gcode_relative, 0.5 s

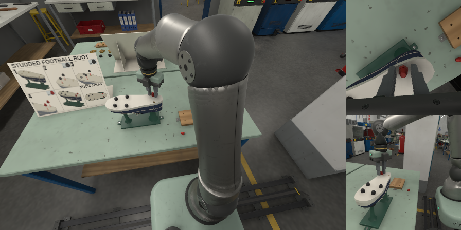R 496 158 180, 1 0 -100, -52 -86 0, 25. Camera 6 138 631, 60 -10 -79, -16 -99 0

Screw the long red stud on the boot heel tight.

G91 G1 X0.1 Y0.0 Z0.0 A0.3 B0.4 C59.6 S24.5
